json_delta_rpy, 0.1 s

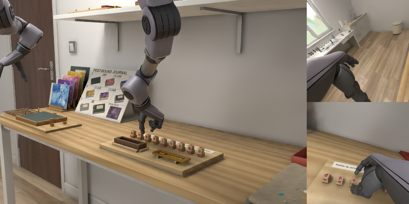R 263 -357 70, 29 10 -95, 27 -96 -2, 18, tips 15 24 124, 22 69 125, 5 44 74, -11 40 66, -27 37 60. L 578 177 257, 16 -2 -99, -1 -100 2, 96, tips 15 12 123, 26 -105 124, 5 -106 125, -16 -106 122, -40 -102 103. Camera -960 -29 406, 95 -27 -17, -27 -96 0

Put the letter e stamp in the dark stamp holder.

{"right": {"position": {"x": 0.0, "y": 0.4, "z": -0.3}, "rotation": {"roll": -0.1, "pitch": -0.2, "yaw": 0.1}}}
